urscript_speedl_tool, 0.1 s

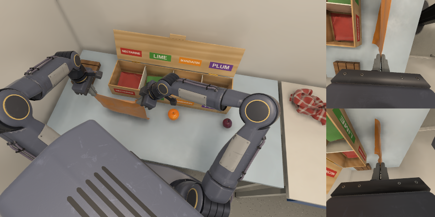R -106 786 412, -57 81 12, -20 0 -98, 2. L -319 785 454, 11 99 -2, -20 0 -98, 2. Base. Camera 1003, 0 90 43, 100 0 0

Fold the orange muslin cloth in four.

speedl(in_tool([0.015, 0.049, 0.020, 0.02, 0.04, -0.02]), a=5) # right
rq_move(255) # right
speedl(in_tool([-0.006, 0.050, 0.020, 0.00, 0.00, 0.00]), a=5) # left
rq_move(254) # left
set_base([0.000, 0.000, 0.00])
